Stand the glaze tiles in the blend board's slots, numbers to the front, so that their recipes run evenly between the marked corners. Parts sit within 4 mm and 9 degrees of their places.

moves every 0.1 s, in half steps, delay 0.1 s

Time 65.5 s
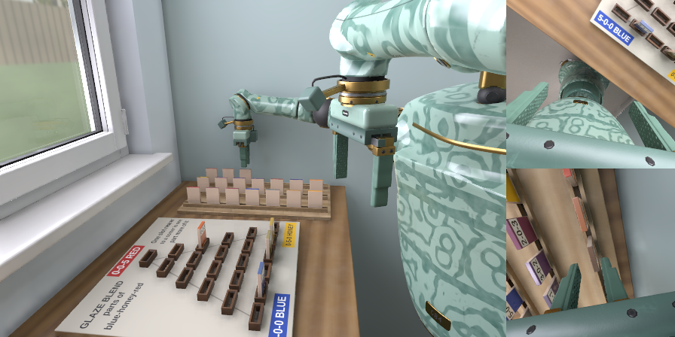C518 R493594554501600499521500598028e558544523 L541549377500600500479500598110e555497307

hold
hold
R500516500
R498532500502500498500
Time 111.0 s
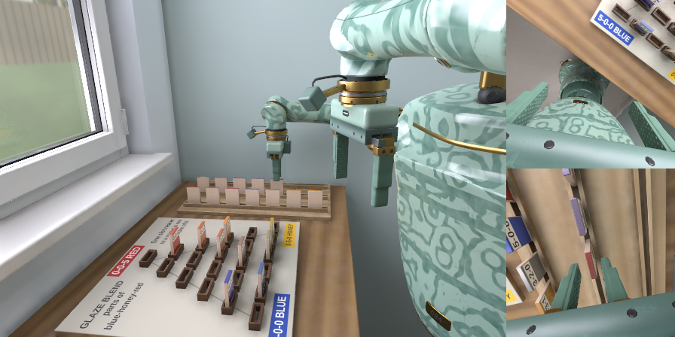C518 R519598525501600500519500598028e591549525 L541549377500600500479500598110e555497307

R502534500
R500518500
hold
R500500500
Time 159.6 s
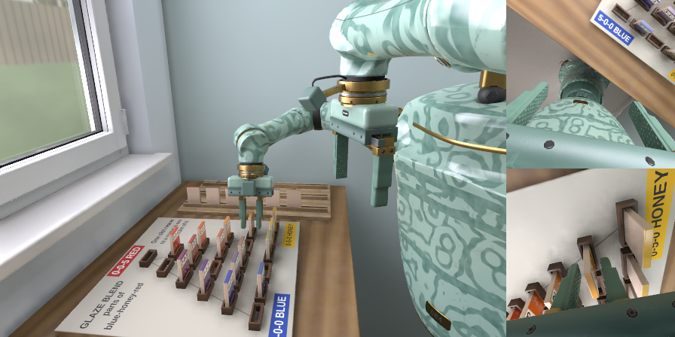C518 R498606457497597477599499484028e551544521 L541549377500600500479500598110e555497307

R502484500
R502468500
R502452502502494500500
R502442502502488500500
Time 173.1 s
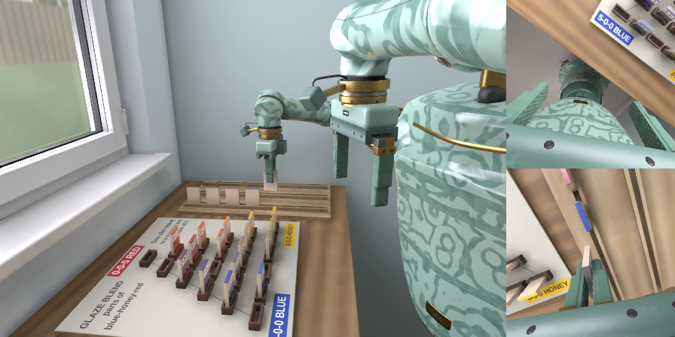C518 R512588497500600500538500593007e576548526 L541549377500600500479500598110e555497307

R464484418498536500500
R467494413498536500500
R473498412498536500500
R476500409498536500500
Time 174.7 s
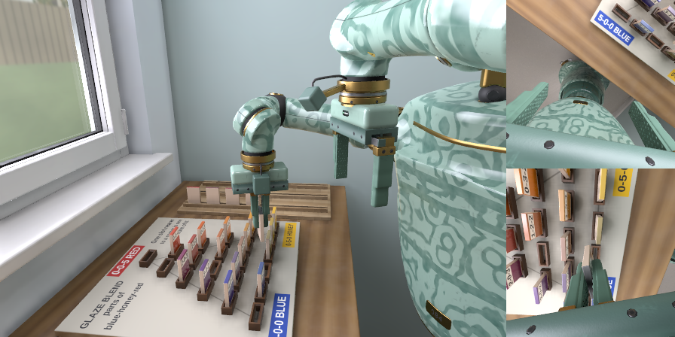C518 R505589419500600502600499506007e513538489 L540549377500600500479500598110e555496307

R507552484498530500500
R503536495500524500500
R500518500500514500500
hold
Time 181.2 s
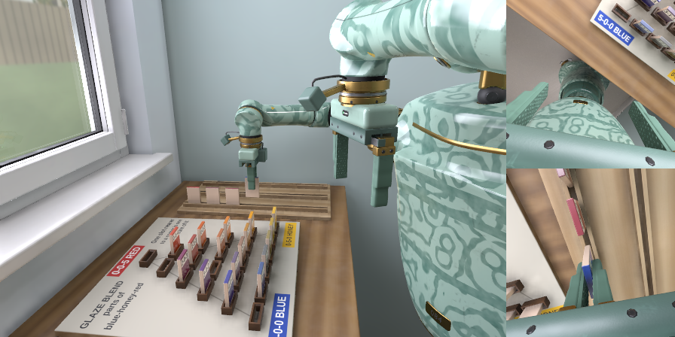C518 R499592503500600501528499596007e568546525 L541549377500600500479500598110e555497307

R500436422500532500500
R501462402500532498500
R501484391498532498500
R502494387498532500500
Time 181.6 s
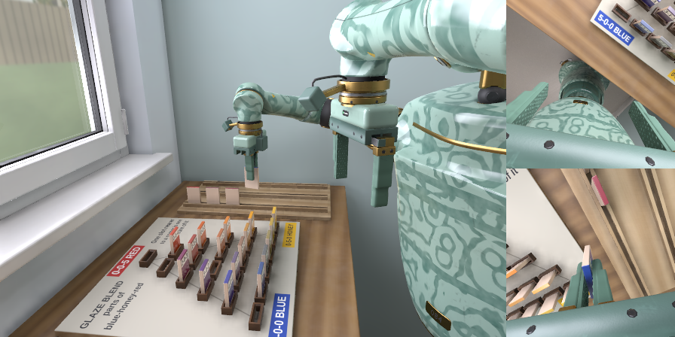C518 R499583486501600502548498588007e560544524 L541549377500600500479500598110e555497307

R502498387498532500500
R502500385498534500500
R502500385498534500500
R502500385498532500500e418474452
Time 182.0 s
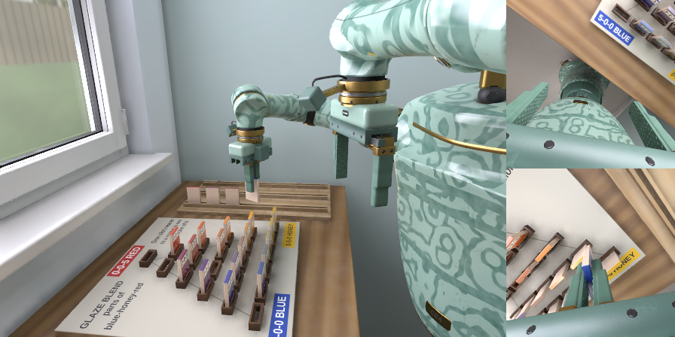C518 R500583459500600502571499571007e541539516 L541549377500600500479500598110e555497307

R502500387498532498500
R502500385498532500500
R502500385498532500500
R500500385496532499500
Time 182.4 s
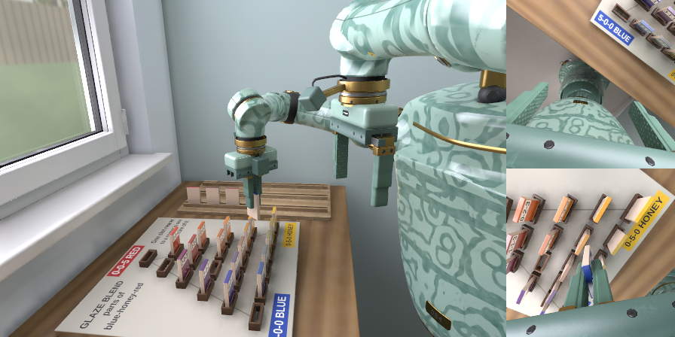C518 R500583435500600502586499552007e523535502 L540549377500600500479500598110e555496307

R502500385498534498500
R502500387498534500500
R502500385498532500500e444500400
R502502387498532500500e454498397
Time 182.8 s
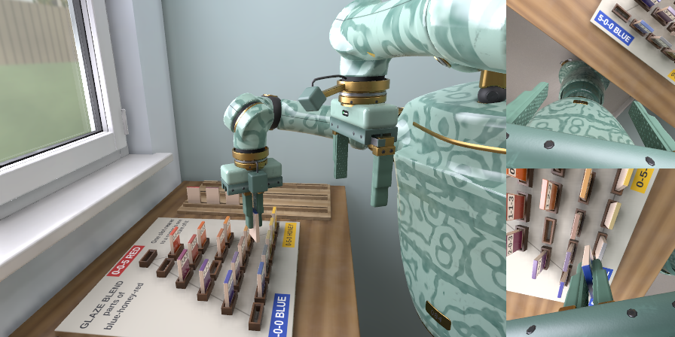C518 R500583413501600502595499532007e512536486 L540549377500600500479500598110e555496307

R503510389498532500500
R501522389498534500500
R501540408498534500500
R501560438498532500500
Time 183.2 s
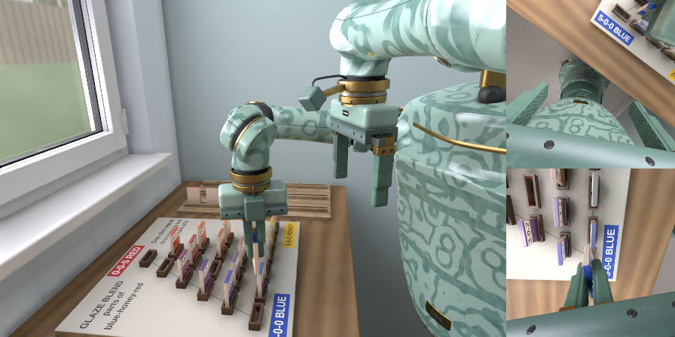C518 R501586389501600502600499507007e503537463 L541549377500600500479500598110e555496307

R499562467498530500500
R499550488498526500500
R502530498500516500500
R502514500
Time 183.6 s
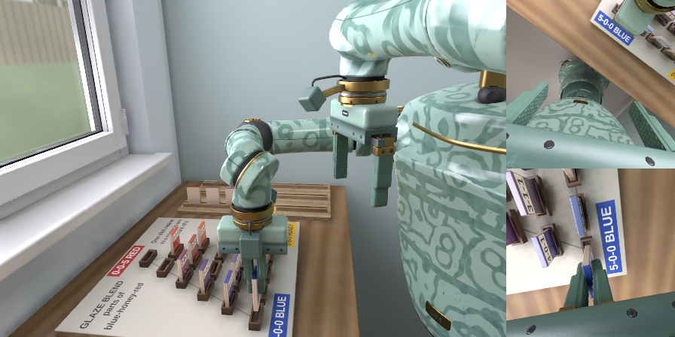C518 R501598383501600501599499487007e502546455 L540549377500600500479500598110e555497307

R500502500500502500500
hold
hold
R498506498
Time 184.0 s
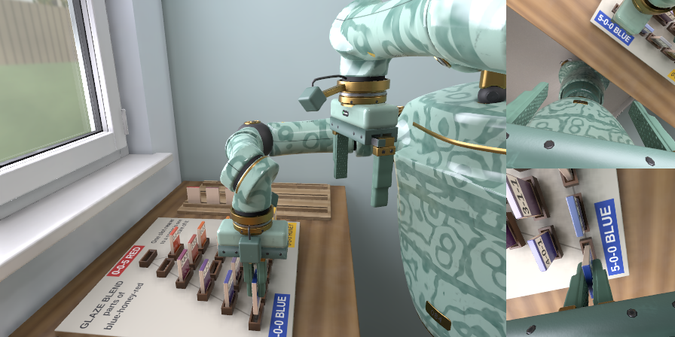C518 R501599383501600501599499485007e502547455 L541549377500600500479500598110e555497307

R496514499502502502500
R498522500
R500526500
R502522500
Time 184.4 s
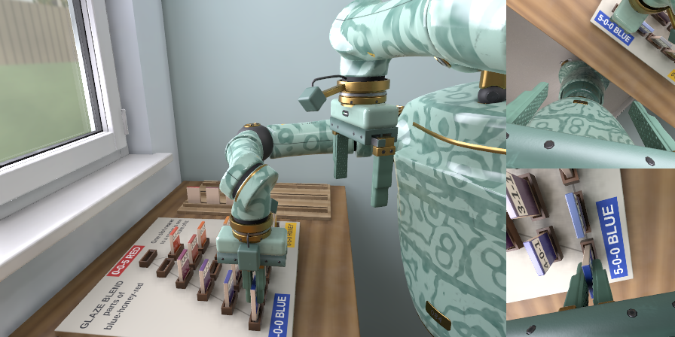C518 R500603383500600503599500484007e502548454 L541549377500600500479500598110e555497307

R500516500500500500521
R500508500
hold
hold
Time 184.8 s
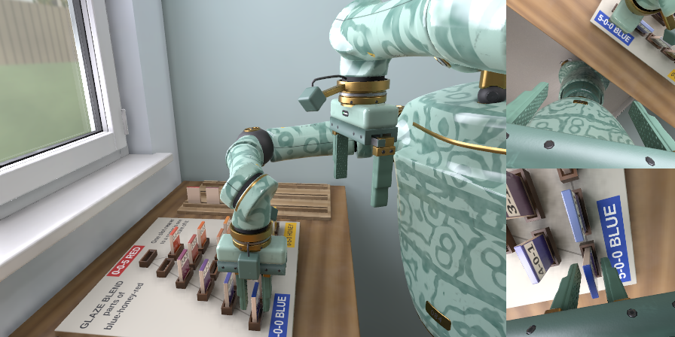C518 R500606383501600503599500484028e502551454 L540549377500600500479500598110e555497307

R502496502
R502478502
R500456502500498500500
R499436515500492500500
R497428533500484500500
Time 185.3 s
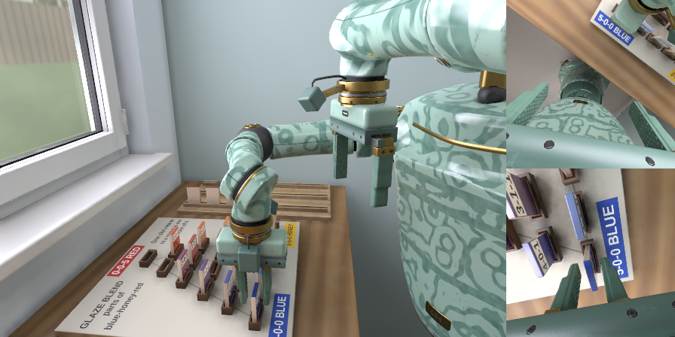C518 R500599384500600502599500486028e502545456 L540549377500600500479500598110e555497307

R494444567500474500500
R490468596500468500500
R486486609500464500500
R485494614500464500500
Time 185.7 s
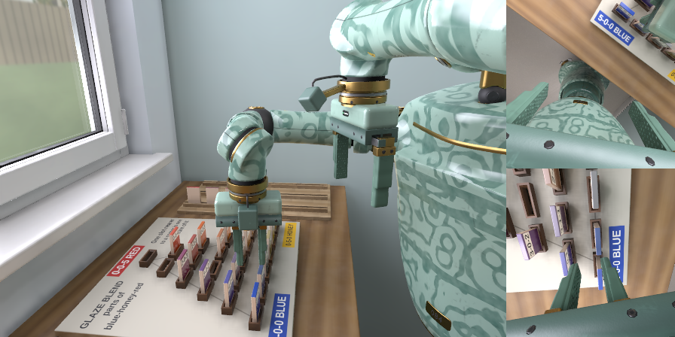C518 R498589397500600502600500502028e504540468 L541549377500600500479500598110e555497307

R487498613502464500500
R487500613502462502500
R485502614500462502500
R485500614500464500500
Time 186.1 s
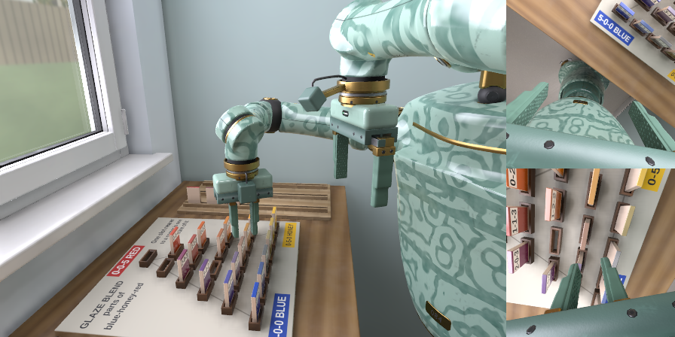C518 R495589424499600501594500533028e518538495 L541549377500600500479500598110e555497307

R485500614502464500500
R485500614502464500500
R487500611502464500500
R487500613502464500500
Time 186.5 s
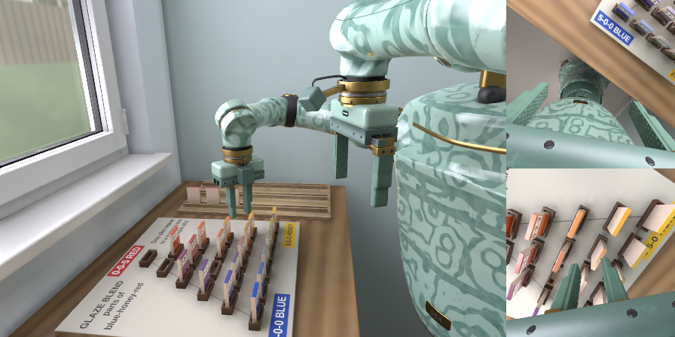C518 R492589446500600500584500555028e529538508 L541549377500600500479500598110e555497307

R485500614502464500500
R485500614502466502500
R485500614502466502500
R485500614502464500500
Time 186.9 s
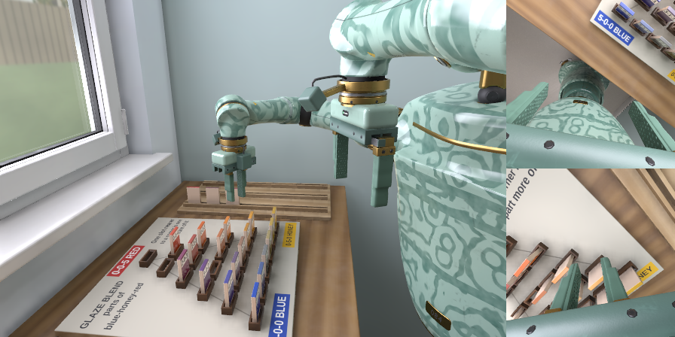C518 R489589470500600500566500575028e543541517 L541549377500600500479500598110e555497307

R485502614502464500500
R485504612502464500500
R489510601502464500500
R489516584502464502500
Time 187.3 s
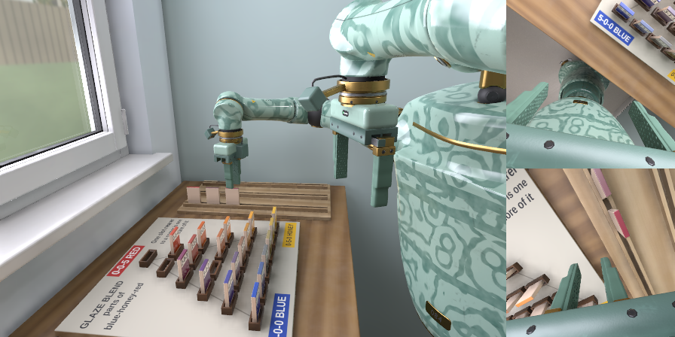C518 R485589497500600499540501592028e553543522 L541549377500600500479500598110e555497307

R492522557502470502500
R496524529504478499500
R499516513502486500500
hold
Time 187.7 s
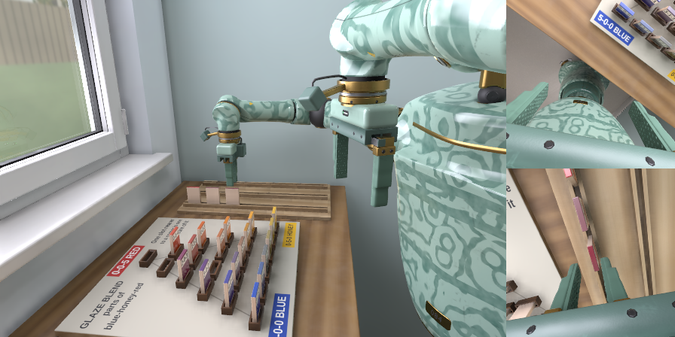C518 R484594507501600500521500598028e554543522 L541549377500600500479500598110e555497307

hold
hold
R500516502502502500500
R500534502
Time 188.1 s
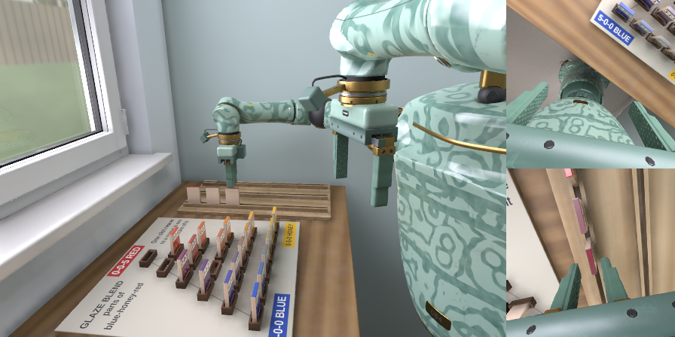C518 R484595508500600500519500598028e554544522 L541549377500600500479500598110e555497307

R500544502
R502546502
R502534500
R502518500
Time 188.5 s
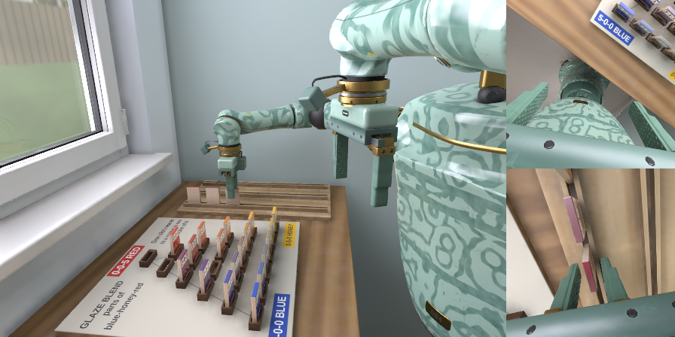C518 R484604508501600501520499598028e554544522 L541549377500600500479500598110e555497307

R500506500
hold
hold
R502498500500500500472
hold
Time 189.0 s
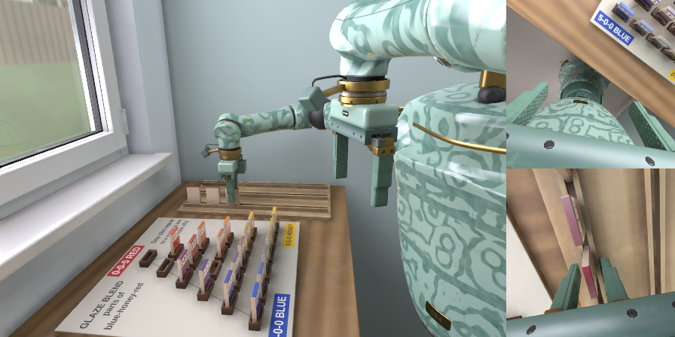C518 R484606508501600501520499598028e554544522 L541549377500600500479500598110e555497307

hold
hold
R500496500
R500484500
R500468500
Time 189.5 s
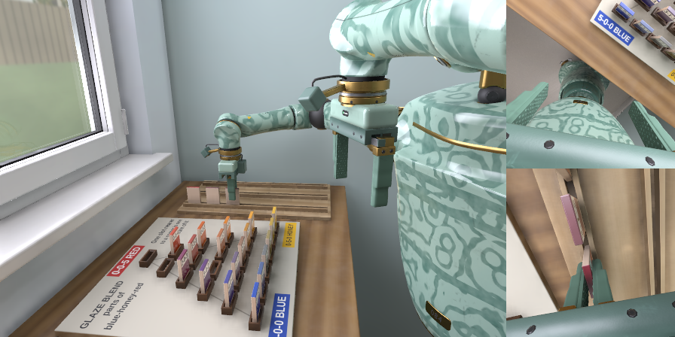C518 R484606508501600501520499598007e554544522 L541549377500600500479500598110e555497307

R502448500500508500500
R501432496500518500500
R493426479500528500500
R485428458500534500500
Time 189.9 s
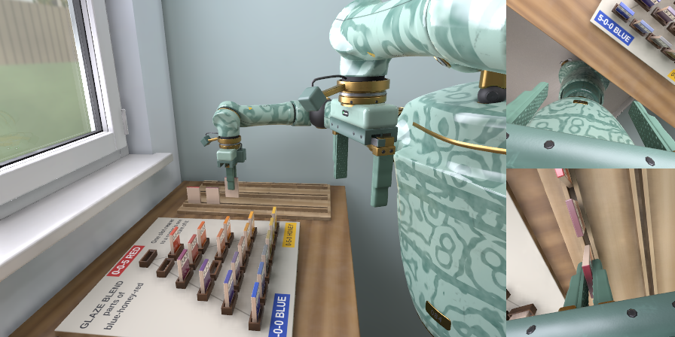C518 R483593507500600501529499596007e553543522 L541549377500600500479500598110e555497307

R474444436500534500500
R469466421500534500500e448480476 Le500500502
R466484415500536500500
R465492413500536500500
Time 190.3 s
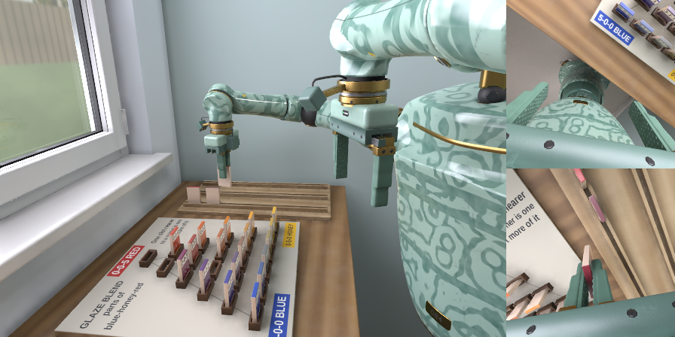C518 R478584495501600501550499587007e545541518 L541549377500600500479500598110e555497307

R467500413498534500500
R465500413498534500500
R465498411498536500500
R465498411498536500500
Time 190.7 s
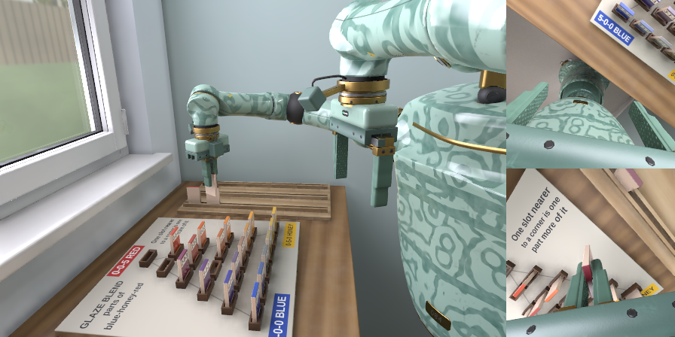C518 R470583474501600501574498567007e529537508 L541549377500600500479500598110e555496307

R465498411500536502500
R465500413500536502500
R465500413498536500500
R465498413498534500500
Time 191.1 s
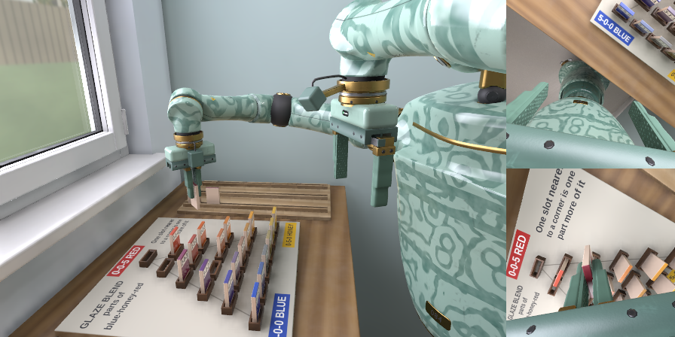C518 R463583456501600502588499548007e520537498 L541549377500600500479500598110e555496307

R465500413500534500500
R465504413500536500500
R468518415500536502500
R470532425500534502500
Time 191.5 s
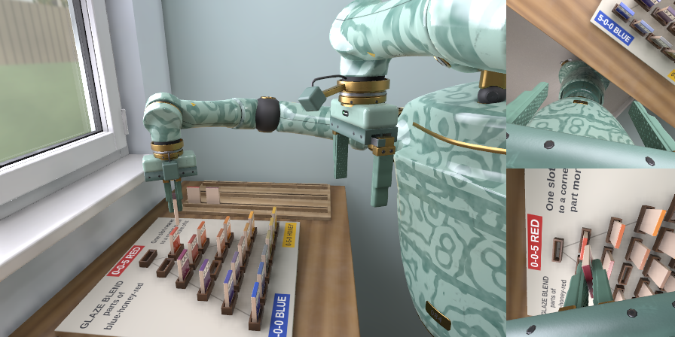C518 R455583437502600501597498522007e510537482 L541549377500600500479500598110e555496307

R478548445500534500500
R487558468498534500500
R493552487498530502500
R498536498500524502500
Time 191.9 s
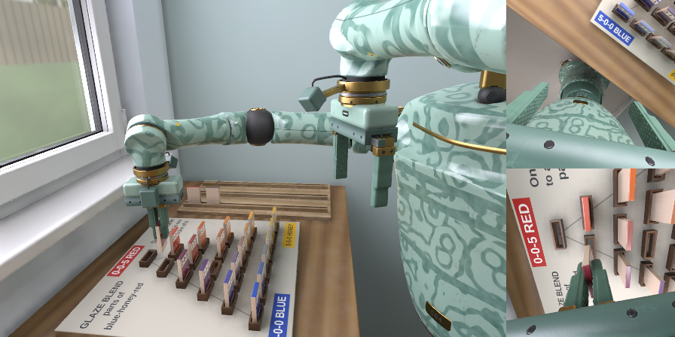C518 R450594424502600501600498496007e505543470 L540549377500600500479500598110e555496307

R502518500
R502504500500504500500
hold
hold
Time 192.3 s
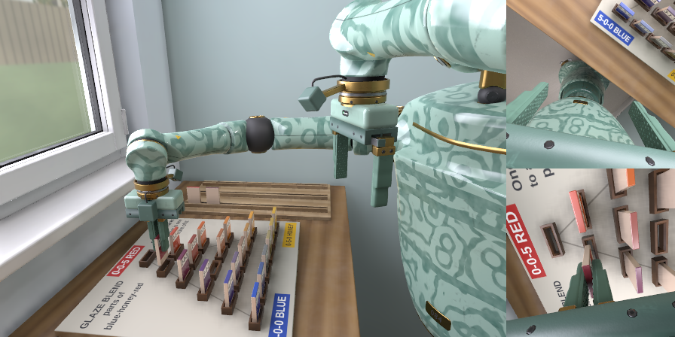C518 R449599424501600501599499485007e504546469 L540549377500600500479500598110e555496307

R505504503
R507512503502500502500
R505520503
R502526502500500500500
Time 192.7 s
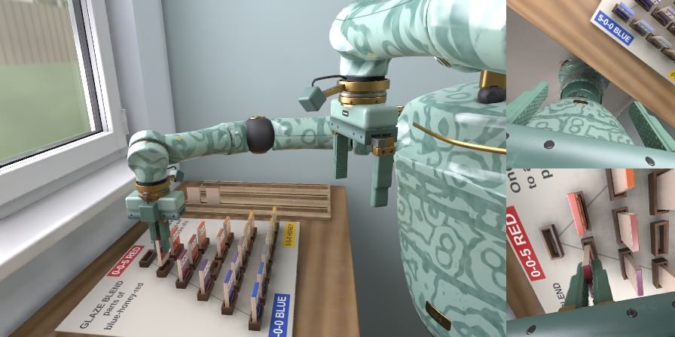C518 R450600424501600502599499485007e505547470 L541549377500600500479500598110e555497307

R500524500
R502518502500500500521
R502508502
hold
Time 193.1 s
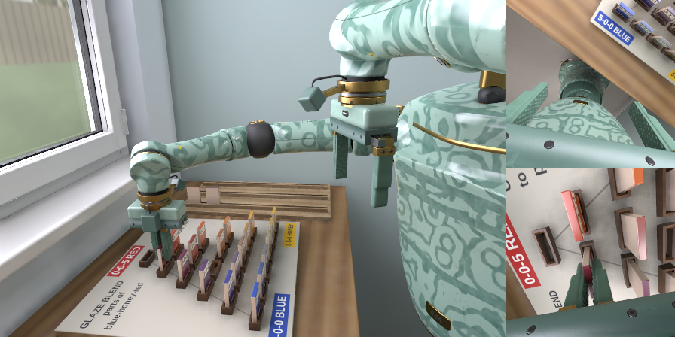C518 R450606424501600502599499485024e505550471 L540549377500600500479500598110e555497307

hold
R500494500
R500480500
R502462500
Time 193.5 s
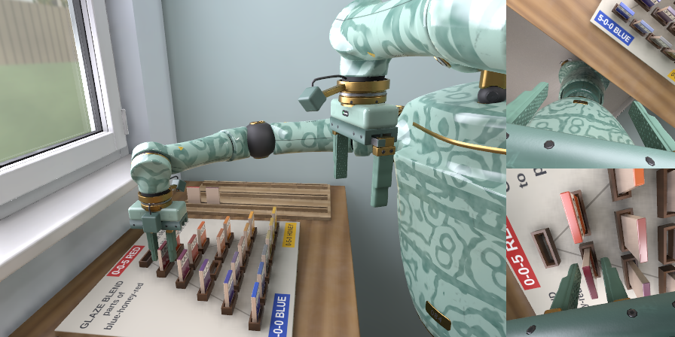C518 R450605425501600502599499485028e505550471 L540549377500600500479500598110e555497307

R504444507500492500500
R506434517500484500500
R511444541500476500500
R513464563500468500500
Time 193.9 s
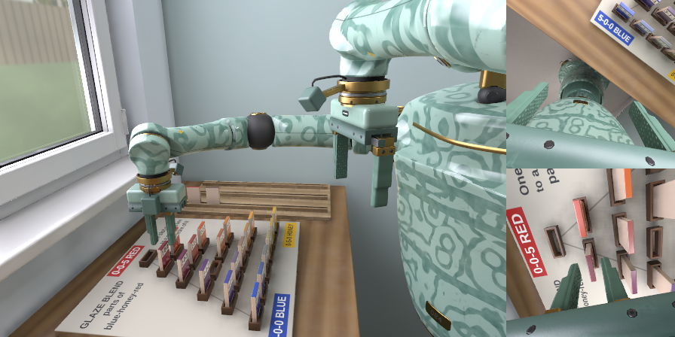C518 R450594426500600502600500491028e505544472 L540549377500600500479500598110e555497307

R516480574500464500500
R516488576500464500500
R518494576500464500500
R519498578500464500500
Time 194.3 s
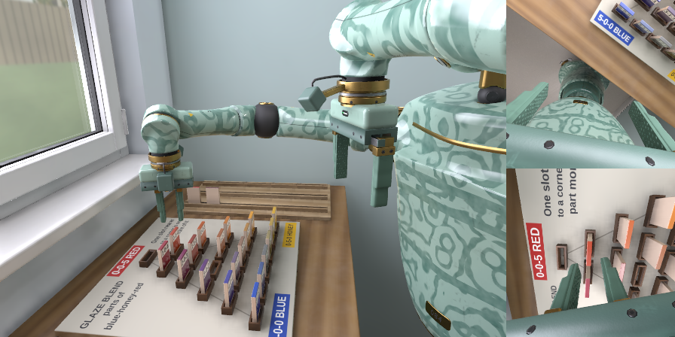C518 R454589443500600501598500520028e512540488 L540549377500600500479500598110e555497307

R517500578500464500500
R516500576500464500500
R517498578502464500500
R519498578502464500500
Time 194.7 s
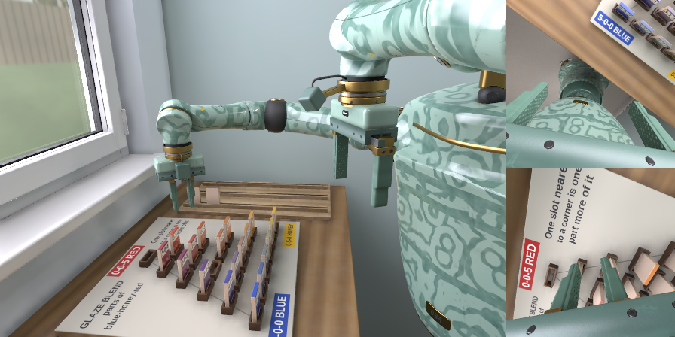C518 R457589460500600501589500546028e520539499 L540549377500600500479500598110e555497307

R519498578500464500500
R517498578500464500500
R516500576502466500500
R516500576502464500500
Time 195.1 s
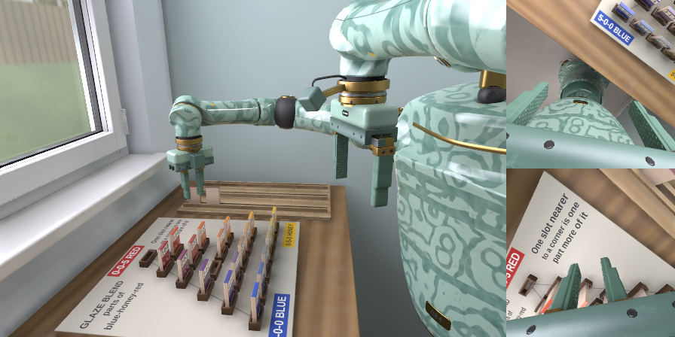C518 R461589476500600501575500566028e527539505 L541549377500600500479500598110e555497307

R517498578500464500500
R519500578500464500500
R518502576500464500500
R516504576502464500500
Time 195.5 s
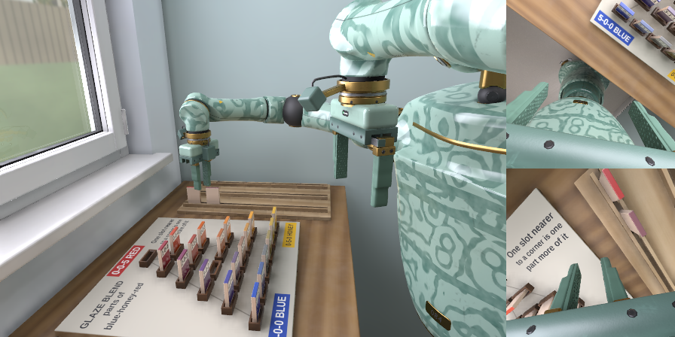C518 R464589493500600500555500584028e534539511 L541549377500600500479500598110e555497307

R515510572502464500500
R515518562500466500500
R511522541500470500500
R505522522502476500500
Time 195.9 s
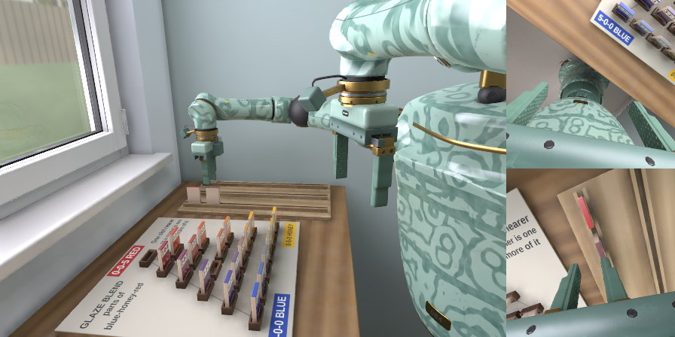C518 R468591508500600500530500595028e540541515 L541549377500600500479500598110e555497307

R502512508502486500500
hold
hold
R502516500
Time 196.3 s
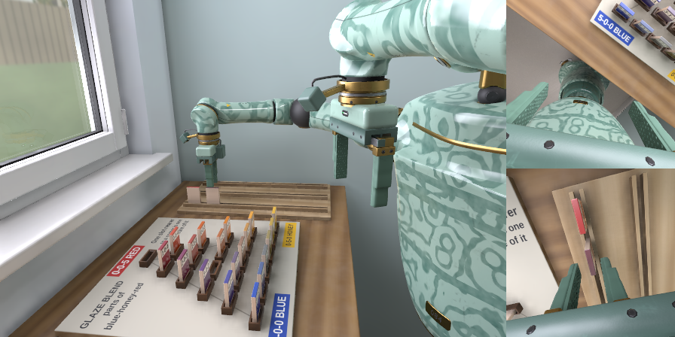C518 R468595511501600501519499598028e540541516 L541549377500600500479500598110e555497307

R502534500
R500544500
R500544500
R500532500
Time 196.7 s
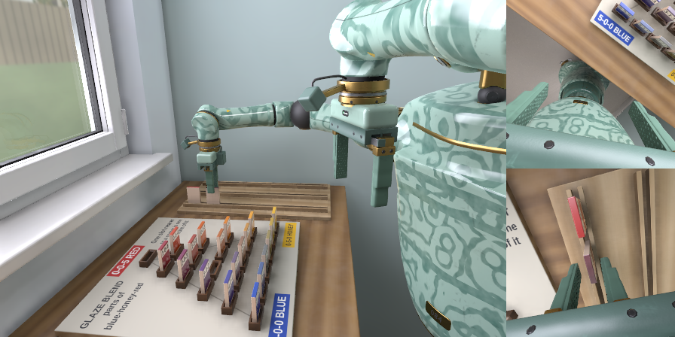C518 R468601511501600501519499598028e540543516 L541549377500600500479500598110e555497307

R502516500
R502506500
hold
hold
